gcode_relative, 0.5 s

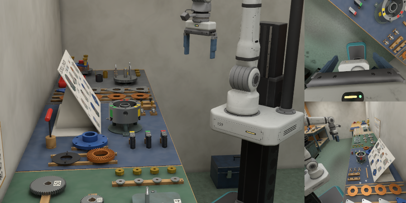R 415 2 315, 0 0 -100, 0 -100 0, 110. Base. Camera 1715 944 611, -71 -64 -29, -67 74 1

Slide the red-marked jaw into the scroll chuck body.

G91 G1 X0.1 Y0.0 Z0.0
M100 (base) 99.6 -2.0 -1.5
